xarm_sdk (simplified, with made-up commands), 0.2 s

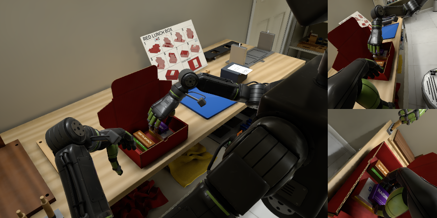R 504 41 861, 26 1 -97, 3 100 1, 40, tips 15 18 125, 21 73 126, 4 73 126, -12 68 120, -27 68 110. L 378 291 961, -18 -21 -96, -51 85 -8, 75, tips 15 -1 124, 21 -92 125, 4 -91 125, -12 -92 122, -27 -93 108. Base. Camera -67 532 1482, 61 -54 -58, -68 -74 -3
right.set_servo_cartesian([504.5, 40.8, 860.8, 179.2, 14.8, 177.9])
right.set_gripper_position(354)
right.move_thumb(15.1, 18.2, 124.5)
right.move_index(20.7, 73.2, 125.7)
right.move_middle(4.0, 73.1, 125.8)
right.move_ring(-12.4, 67.9, 120.2)
right.move_little(-27.0, 67.8, 109.6)
left.set_servo_cartesian([378.5, 291.0, 960.5, -175.0, -15.2, -150.3])
left.set_gripper_position(665)
left.move_thumb(15.2, -1.5, 124.5)
left.move_index(21.3, -91.8, 125.0)
left.move_middle(3.6, -91.3, 125.2)
left.move_ring(-12.3, -92.5, 122.1)
left.move_little(-27.4, -93.5, 107.6)
base.move(0.0, 0.0, 0.0)

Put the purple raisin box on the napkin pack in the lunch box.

right.set_servo_cartesian([503.7, 40.0, 857.6, 179.5, 14.3, 177.9])
right.set_gripper_position(470)
right.move_thumb(15.1, 10.2, 124.5)
right.move_index(20.7, 82.2, 125.7)
right.move_middle(4.0, 83.1, 125.8)
right.move_ring(-12.5, 76.9, 121.2)
right.move_little(-27.0, 80.8, 109.6)
left.set_servo_cartesian([378.5, 291.0, 960.5, -175.1, -15.2, -150.3])
left.set_gripper_position(660)
left.move_thumb(15.2, -2.3, 124.0)
left.move_middle(3.6, -91.4, 125.2)
left.move_ring(-13.1, -92.4, 121.9)
left.move_little(-27.4, -93.2, 108.5)
base.move(0.0, 0.2, 0.0)
